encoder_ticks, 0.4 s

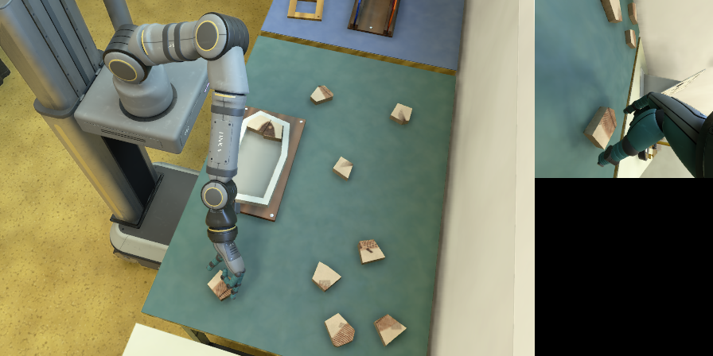R joints -3 58 -50 110 -19 -11 25, 384 -383 42, -30 -46 -83, 84 -55 0, 51, tips 13 -5 105, 13 82 106, 5 37 62. Torso joints 569. Base. Camera 561 -627 1025, -13 47 -87, 96 27 0
2019,2708,1482,3294,1834,1922,2332,51,13,-5,105,13,82,106,5,37,62,569,0,0,2048

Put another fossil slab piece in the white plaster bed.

2020,2767,1488,3271,1868,1909,2345,43,13,4,104,13,80,105,5,37,62,569,0,0,2048
